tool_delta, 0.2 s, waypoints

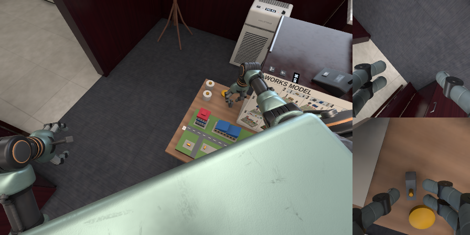R 327 770 516, 0 100 0, -100 0 3, 30, tips 0 -24 145, 12 23 146, -12 23 147. L -388 525 180, -18 89 42, 19 45 -87, 66, tips 0 42 145, 12 -41 147, -12 -41 147. Base. Camera 830, 0 89 46, 100 0 0

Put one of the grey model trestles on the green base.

R500500530500500500482t500507500i500493500m500492500 L500500500500500500501t500501500i500499500m500500500 B500500500
